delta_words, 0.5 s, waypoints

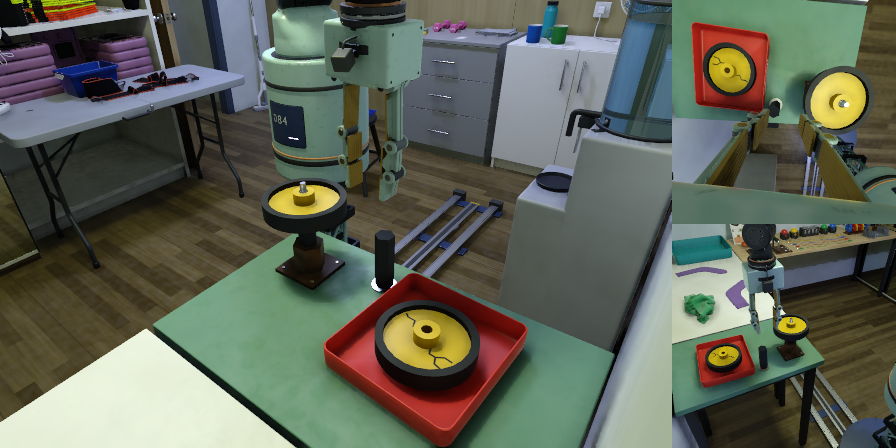R 42 332 678, -2 100 1, -72 -2 69, 60. Camera 553, -2 53 85, 100 5 0

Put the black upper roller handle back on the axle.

R right 24 down 66 near 11 tipright 1
